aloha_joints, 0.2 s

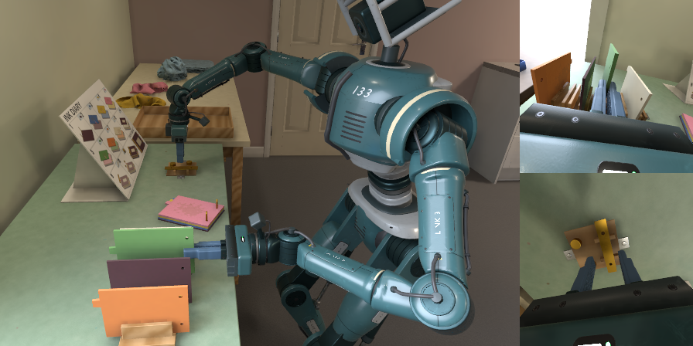R joints 102 59 -122 84 -81 68 -150, 492 -402 63, 1 0 -100, 15 99 0, 40. L joints 26 50 -63 116 -51 -51 -81, 520 177 112, 99 -14 0, -14 -99 0, 4. Torso joints 397. Base. Camera 572 801 604, -26 -86 -45, -96 26 5
[0.446, 0.864, -1.101, 2.023, -0.887, -0.899, -1.422, 0.04, 1.777, 1.035, -2.137, 1.469, -1.421, 1.189, -2.620, 0.37, 0.397, 0.000, 0.000, 0.000]

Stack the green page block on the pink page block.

[0.492, 0.923, -1.071, 2.157, -0.741, -0.928, -1.522, 0.00, 1.778, 1.036, -2.136, 1.470, -1.421, 1.189, -2.619, 0.37, 0.397, 0.000, 0.000, 0.000]
